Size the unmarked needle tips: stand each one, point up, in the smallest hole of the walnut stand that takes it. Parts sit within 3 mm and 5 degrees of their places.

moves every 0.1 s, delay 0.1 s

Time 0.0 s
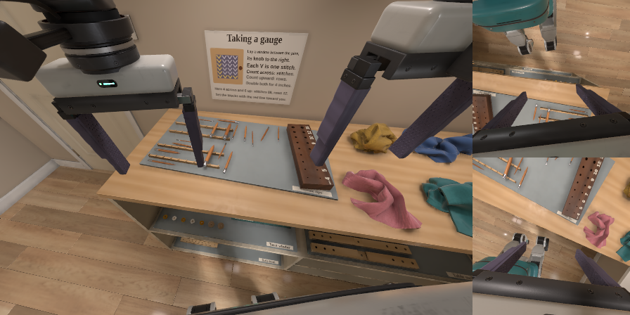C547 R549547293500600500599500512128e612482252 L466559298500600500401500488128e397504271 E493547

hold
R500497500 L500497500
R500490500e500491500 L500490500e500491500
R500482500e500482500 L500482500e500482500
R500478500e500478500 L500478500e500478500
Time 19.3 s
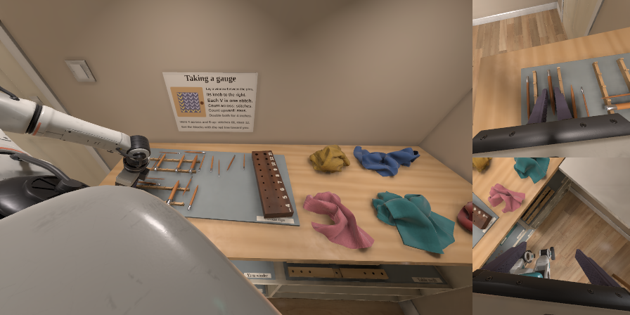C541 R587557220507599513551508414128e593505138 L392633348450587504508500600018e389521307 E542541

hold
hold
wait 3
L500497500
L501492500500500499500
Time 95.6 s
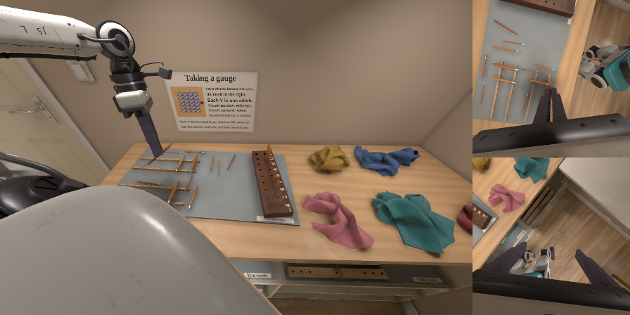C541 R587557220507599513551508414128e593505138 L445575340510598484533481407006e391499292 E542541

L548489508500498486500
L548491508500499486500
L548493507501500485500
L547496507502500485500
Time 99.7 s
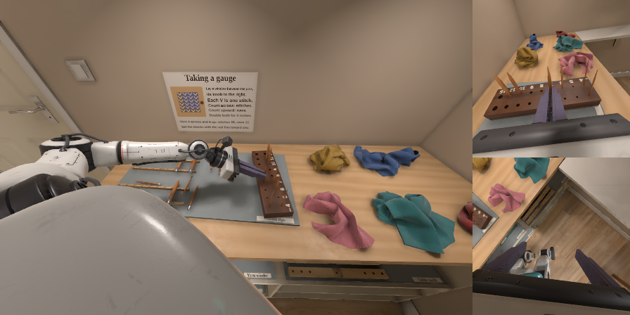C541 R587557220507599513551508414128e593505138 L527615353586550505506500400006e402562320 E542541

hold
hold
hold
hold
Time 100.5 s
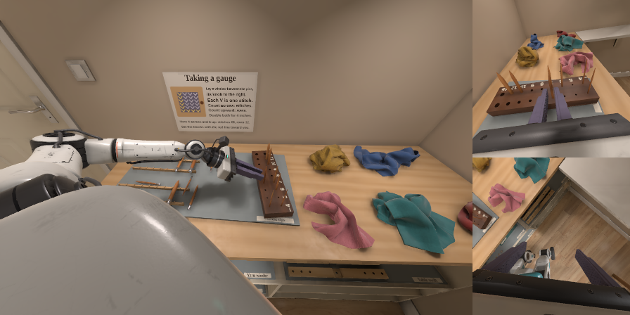C541 R587557220507599513551508414128e593505138 L524614353586551506507500400017e400559320 E542541

L487492499498498500500
L494494500496496501500
L495494499492492502500
L492494499490489503495e509448510
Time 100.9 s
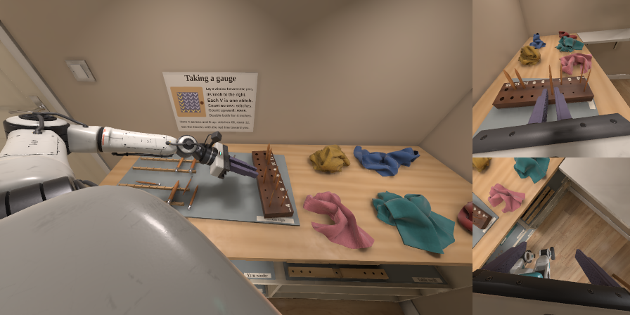C541 R587557220507599513551508414128e593505138 L519610352586551507510497401017e397548320 E542541

L488496500489488504500e508453506
L484496502488487503500e504464499
L482497502487488503500e502471496
L480497502487488503500e499474493
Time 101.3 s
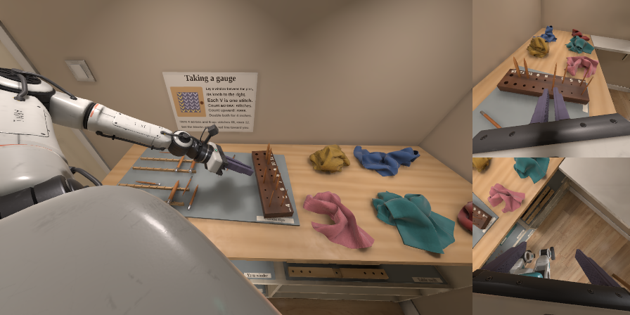C541 R587557220507599513551508414128e593505138 L513608352581558513530479407012e400528322 E542541

L478498501487488503500e498476491
L476498502488488503500e497478489
L475498501487489503500e496480488
L473499502487489503500
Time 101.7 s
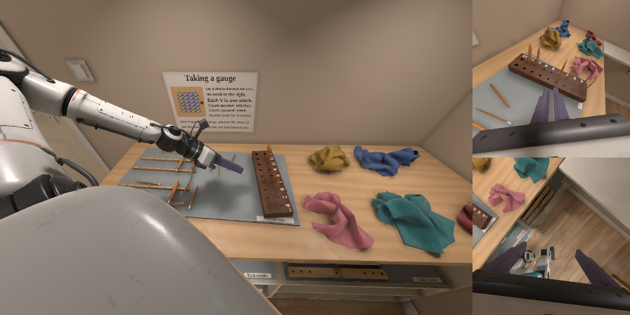C541 R587557220507599513551508414128e593505138 L504607353576563516546466418012e399518318 E542541

L471500502487489503500
L470501502486489502500
L469501502486489502500
L468501502487490502500
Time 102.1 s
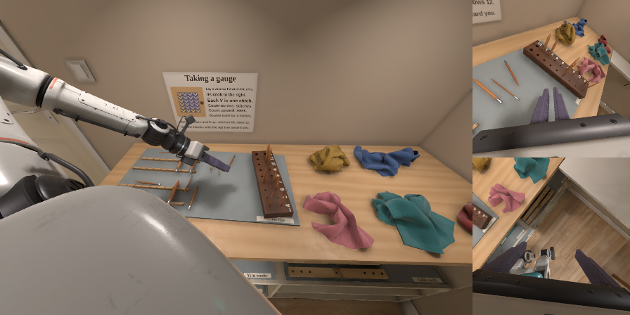C541 R587557220507599513551508414128e593505138 L490607354570570514561451438012e397511312 E542541

L467501502487489502500
L466502503486489502500
L465503503486489502500
L464503502486489501500
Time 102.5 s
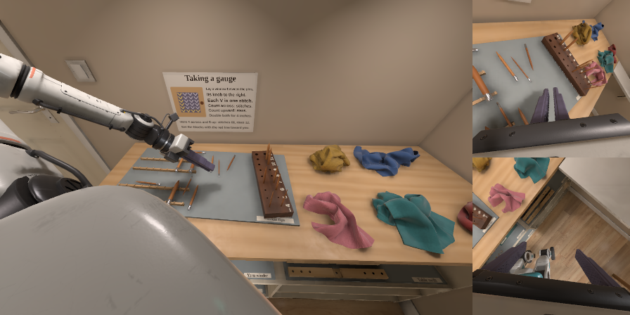C541 R587557220507599513551508414128e593505138 L475608355566574511571442461012e397505307 E542541

L464503502487489501500
L464503503487490501500
L464504503486490501500
L463505503486489501500
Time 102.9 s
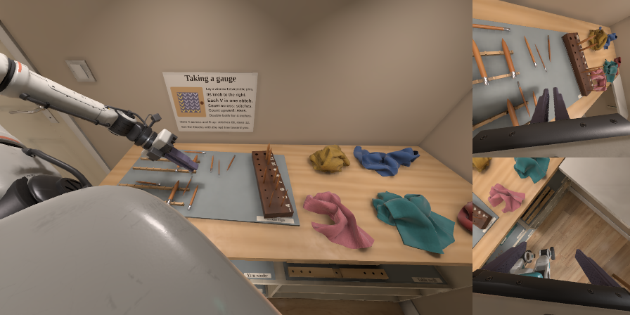C541 R587557220507599513551508414128e593505138 L461609356564576507576437482012e397502305 E542541

L463505502487488501500
L464505502487488501500
L464505503487489501500
L465505503487489500500e504505510
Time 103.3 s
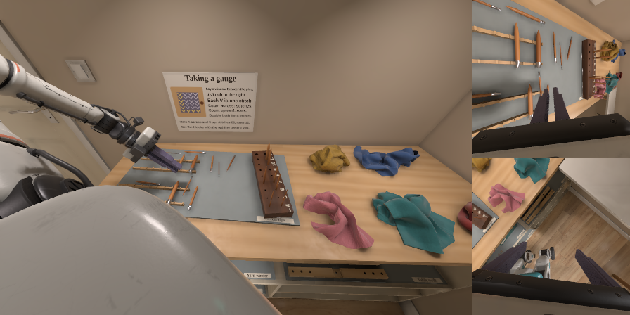C541 R587557220507599513551508414128e593505138 L443611357563578502577438513012e398502306 E542541

L466506502487488500500
L466506502487488501500
L467506502487488501500
L468506503488488500500
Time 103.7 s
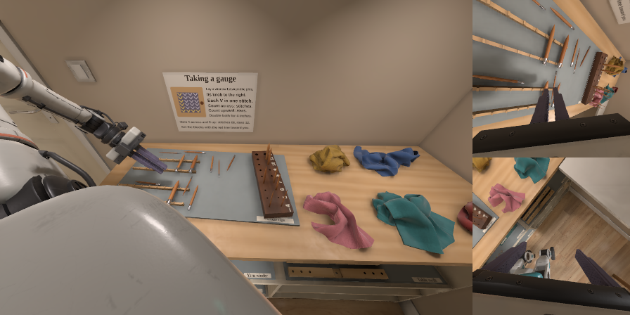C541 R587557220507599514551508414128e593505138 L428613358563578497573443538012e399505310 E542541

L470506503488488500500
L471506502488488501500
L472506502488488501500
L473507502488487501500
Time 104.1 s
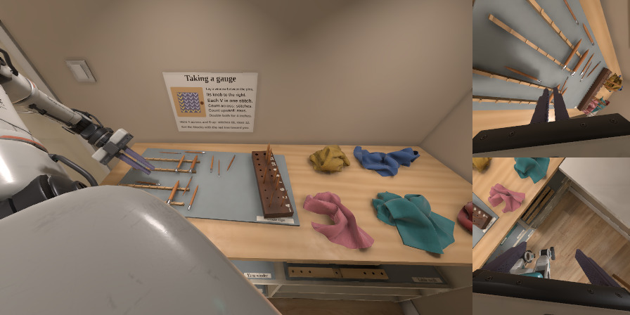C541 R587557220507599513551508414128e593505138 L414616359563577494563452561012e398512314 E542541

L475507502488487501500
L478507502488488501500
L480507501488488501500
L481507501488487501500
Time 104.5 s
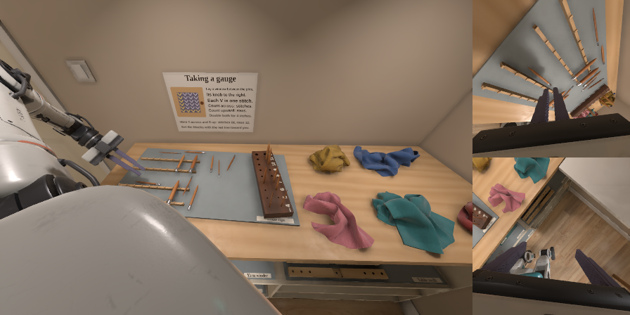C541 R587557220507599514551508414128e593505138 L404618360564577492550466580012e397521317 E542541

L483507501488487501500
L486507501489487501500
L489507501489487502500
L492506501489488502500
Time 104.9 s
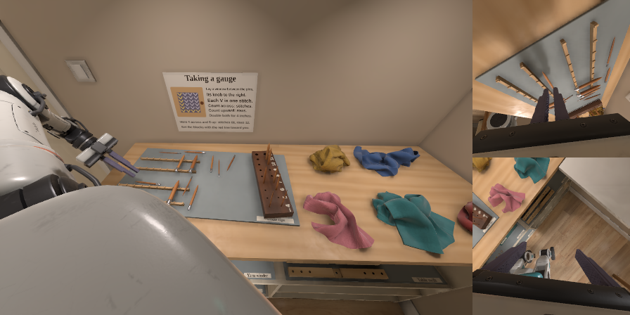C541 R587557220507599513551508414128e593505138 L397621361564576492533483593012e396530318 E542541

L495503500493493501500
L498501500
hold
hold
L499503501496494501500
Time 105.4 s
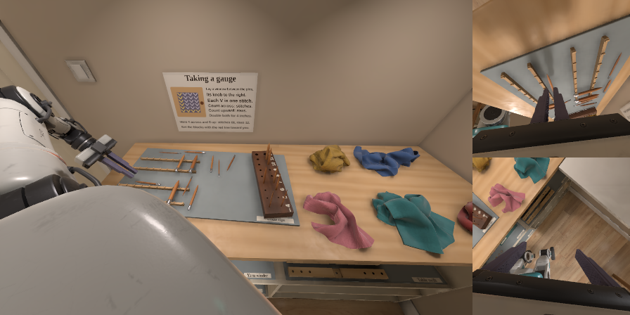C541 R587557220507599513551508414128e593505138 L395623361564576491525491597012e396535319 E542541

L498505501491489502500
L499505500493492501500
L501504500
L502503499
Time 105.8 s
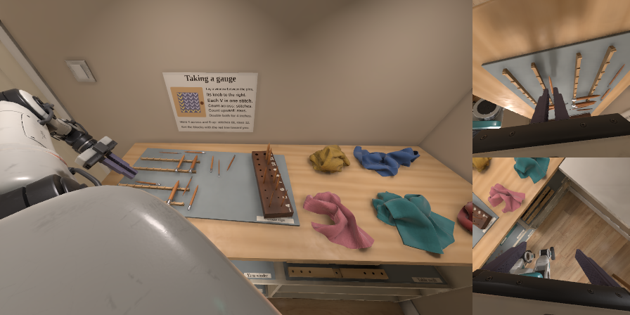C541 R587557220507599513551508414128e593505138 L394624361564576491514500599012e396536319 E542541

L503503499
hold
hold
hold
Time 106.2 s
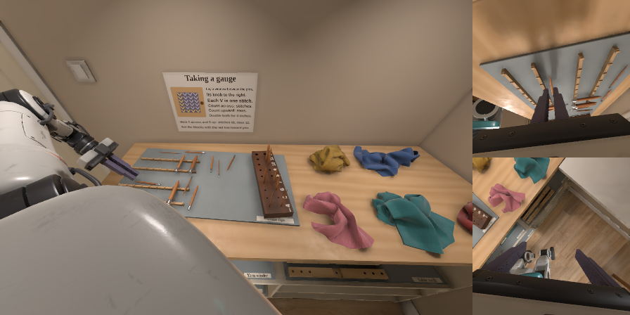C541 R587557220507599513551508414128e593505138 L395625361564576491514500599012e396536319 E542541

L507509499
L514518498500501501500
L515518498
L511513499500500500500
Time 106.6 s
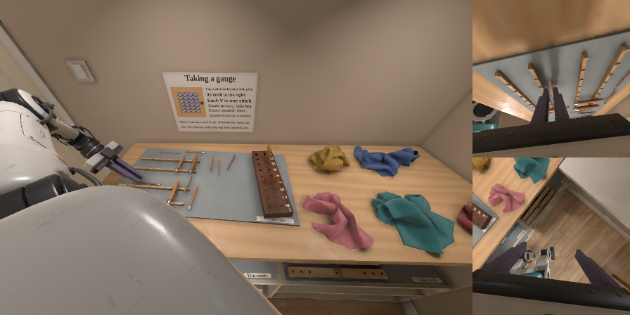C541 R587557220507599513551508414128e593505138 L399630360563577490515500599012e396536319 E542541

L506508499
L503504499
hold
L501501500
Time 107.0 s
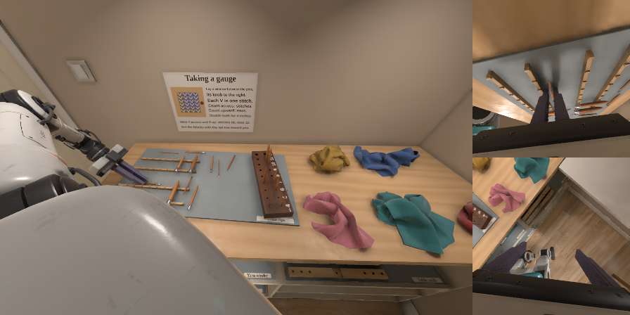C541 R587557220507599513551508414128e593505138 L402633360564577490515500599012e396537319 E542541

L501501500500500500488
hold
hold
hold
L500501500
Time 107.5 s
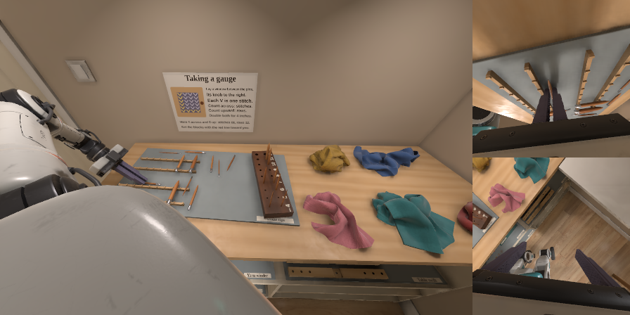C541 R587557220507599513551508414128e593505138 L402633360563577490515500599007e396536319 E542541

hold
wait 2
L500496500
L501490500501501499500
L503483500504504496500
